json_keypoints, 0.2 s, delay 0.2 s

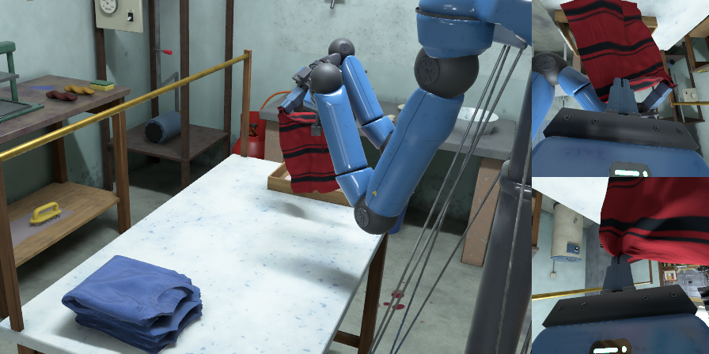R 520 -160 296, 47 60 -65, -84 54 -11, 2. L 394 -96 297, 20 -73 -65, 97 5 24, 2. Base. Camera -20 1340 759, 34 -86 -39, -92 -39 5
{"right": {"points": [464.0, -232.2, 374.0, 529.3, -166.2, 297.2, 511.1, -154.5, 294.8]}, "left": {"points": [369.8, -8.2, 375.8, 404.3, -95.4, 300.2, 383.0, -96.4, 294.8]}, "base": [0.0, 0.0, 0.000]}

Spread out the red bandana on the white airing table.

{"right": {"points": [465.9, -229.8, 370.7, 530.6, -163.2, 293.9, 512.4, -151.8, 291.5]}, "left": {"points": [370.0, -5.2, 372.5, 403.5, -92.5, 296.6, 384.1, -93.4, 291.8]}, "base": [0.0, 0.1, 0.000]}
